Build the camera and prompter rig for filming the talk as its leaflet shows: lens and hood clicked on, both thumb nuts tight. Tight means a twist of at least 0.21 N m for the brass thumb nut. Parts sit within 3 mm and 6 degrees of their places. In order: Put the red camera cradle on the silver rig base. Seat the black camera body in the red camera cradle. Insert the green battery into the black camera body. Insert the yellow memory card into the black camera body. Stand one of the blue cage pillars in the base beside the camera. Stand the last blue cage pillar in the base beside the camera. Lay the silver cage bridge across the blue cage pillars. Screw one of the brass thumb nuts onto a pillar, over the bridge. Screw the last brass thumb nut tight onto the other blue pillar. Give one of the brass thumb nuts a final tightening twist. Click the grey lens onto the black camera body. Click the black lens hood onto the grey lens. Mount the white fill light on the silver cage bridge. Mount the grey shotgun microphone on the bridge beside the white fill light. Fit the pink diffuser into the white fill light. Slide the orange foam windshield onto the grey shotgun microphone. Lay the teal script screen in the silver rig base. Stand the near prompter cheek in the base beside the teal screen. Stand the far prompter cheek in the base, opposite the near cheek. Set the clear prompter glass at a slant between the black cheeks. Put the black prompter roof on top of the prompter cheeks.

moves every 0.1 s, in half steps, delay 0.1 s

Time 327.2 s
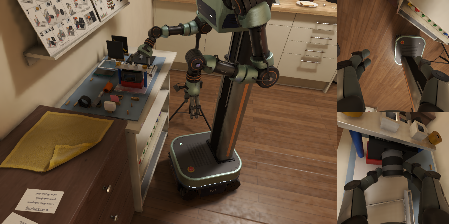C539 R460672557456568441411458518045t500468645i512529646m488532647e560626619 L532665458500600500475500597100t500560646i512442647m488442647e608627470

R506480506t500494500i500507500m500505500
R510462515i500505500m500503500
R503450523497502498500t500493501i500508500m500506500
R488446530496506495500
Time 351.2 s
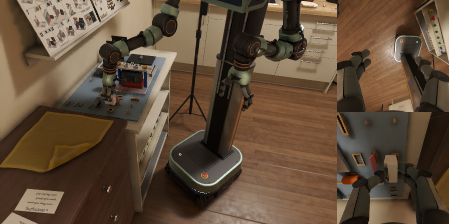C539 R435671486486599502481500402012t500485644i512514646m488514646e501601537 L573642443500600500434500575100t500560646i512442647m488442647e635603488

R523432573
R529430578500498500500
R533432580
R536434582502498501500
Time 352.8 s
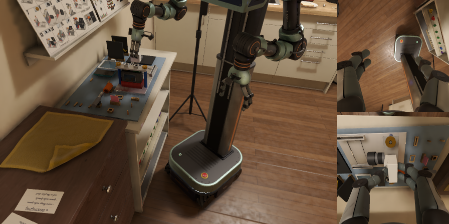C539 R462641539484599502484499401012t500485644i512515646m488514646e516601602 L573642443500600500434500575100t500560646i512442647m488442647e635603488

hold
R502506501498500499500
R502514501497500496500
R502518501
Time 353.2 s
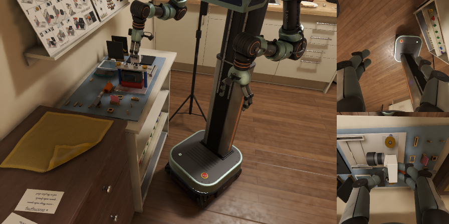C539 R462643539485599501484498401012t500485644i512515646m488514646e516600602 L573642443500600500434500575100t500560646i512442647m488442647e635603488

R502518501
R502516501t500531482i500473486
R502514501
R502508501
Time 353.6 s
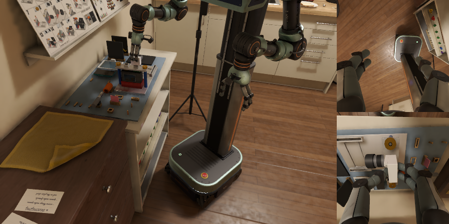C539 R462646539486599501484498401012t500485644i512514646m488514646e517601602 L573642443500600500434500575100t500560646i512442647m488442647e635603488

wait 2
Rt500524488i500479491m500479491
R503496499t500509497i500493498m500492498
Rt500499500i500501500m500501500
Rt500498500i500502500m500502500
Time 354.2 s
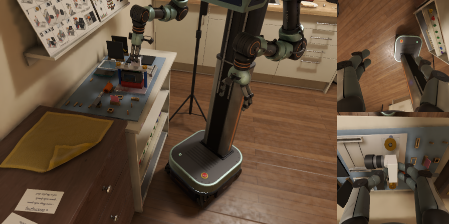C539 R463647539486599501484498401014t500484645i512515647m488515647e518601601 L573642443500600500434500575100t500560646i512442647m488442647e635603488

Rt500497499i500503499m500503499
R500496500
R502480501t500498500m500502500
R503462499500502500500t500496500i500505500m500505500
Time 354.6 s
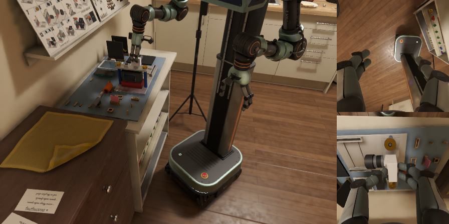C539 R463646539486599501484498401020t500481644i512518646m488518646e517601602 L573642443500600500434500575100t500560646i512442647m488442647e635603488

R497452494499510502500t500496501i500505500m500506500
R486454480497520501500t500496501
R464468459496538500500t500497501
R444488441493556501500
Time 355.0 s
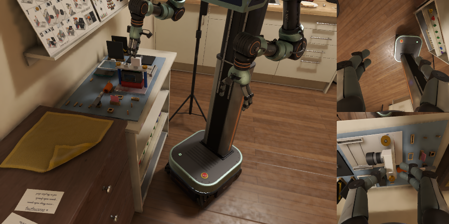C539 R460637536485599501473497404029t500477645i512523646m488523646e513601600 L573641443500600500434500575100t500560646i512442647m488442647e635603488

R433514432491572500500
R431538436488582500500
R431556443487588502500
R436564450489586503500
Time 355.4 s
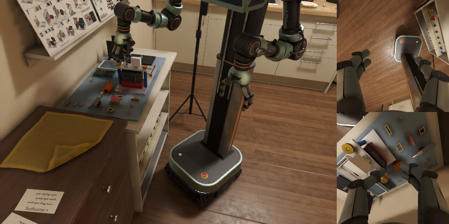C539 R444644521487599502421490439031t500475645i512523646m488524646e506607574 L573642443500600500434500575100t500560646i512442647m488442647e635603488

R440568452489584503500
R441568453489582503500
R440568455491576504500
R440566455491564504500
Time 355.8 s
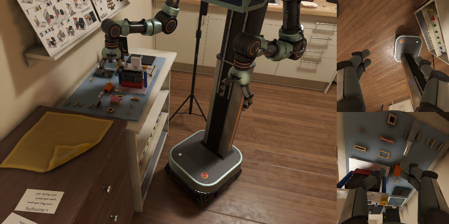C539 R431659510487599503401487495031t500475645i512523646m488524646e499605559 L573642443500600500434500575100t500560646i512442647m488442647e635603488

R446562458494544503500
R452554464496524503500
R465540473
R478526483
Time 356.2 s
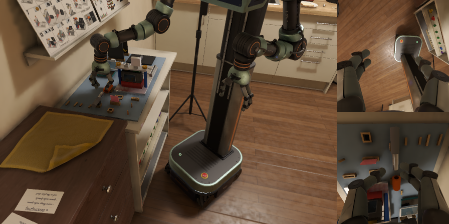C539 R420671502487599503402487518031t500475645i512523646m488524646e490599547 L573642443500600500434500575100t500560646i512442647m488442647e635603488

R491512492
R498502499499500502500
hold
hold
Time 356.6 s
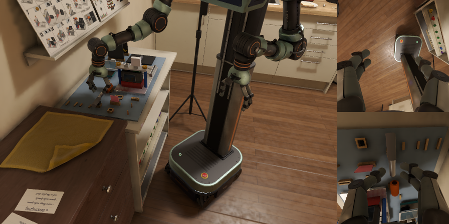C539 R419672501487599503403486518031t500475645i512523646m488524646e489598546 L573642443500600500434500575100t500560646i512442647m488442647e635603488

hold
R499512502
R499526502497500501500
R499532502
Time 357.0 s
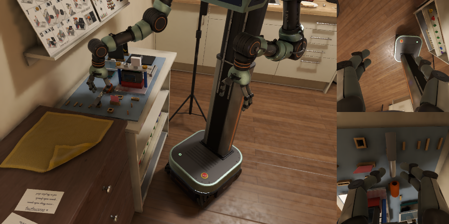C539 R418675501486599503403486518031t500475645i512523646m488524646e489598545 L573642443500600500434500575100t500560646i512442647m488442647e635603488

R498532503t500504500i500497500m500496500
R499526502t500505500i500496500
R500520500t500505500m500496500
R502512501t500505500i500496500m500495500
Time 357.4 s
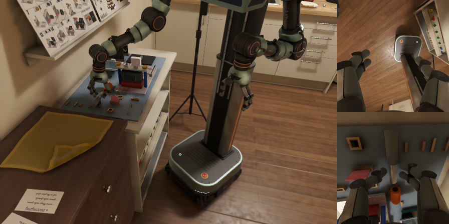C539 R418681501486599502403486518025t500479645i512521646m488521646e487597544 L573642443500600500434500575100t500560646i512442647m488442647e635603488

Rt500505500i500496500
Rt500505500m500495500
Rt500499500i500501500m500495500
Rt500507497i500496498m500495498
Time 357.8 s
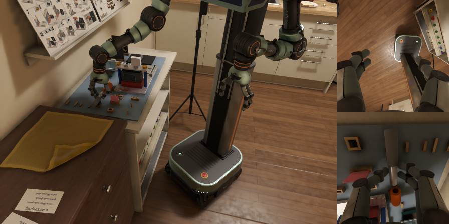C539 R418682501486599502403486518018t500483646i512518646m488517647e487596543 L573642443500600500434500575100t500560646i512442647m488442647e635603488

R502496501t500520491i500485495m500486494
R500486500t500532482i500476490m500478489
R500476500t500533480i500475488m500475487
R501474503m500473487
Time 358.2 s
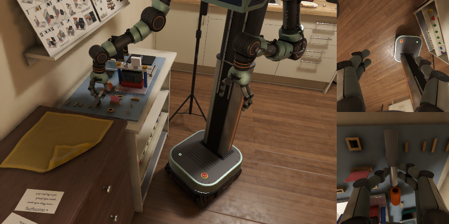C539 R418681501486599502403486518014t500485645i512516646m488516646e487596543 L573642443500600500434500575100t500560646i512442647m488442647e635603488

R503478504i500475489
R503486502t500531481
hold
hold
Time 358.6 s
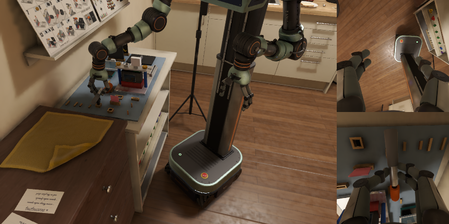C539 R418677501486599502403486518013t500486644i512516646m488516646e488597545 L573642443500600500434500575100t500560646i512442647m488442647e635603488

R500496500
hold
hold
R504488518
R504478537
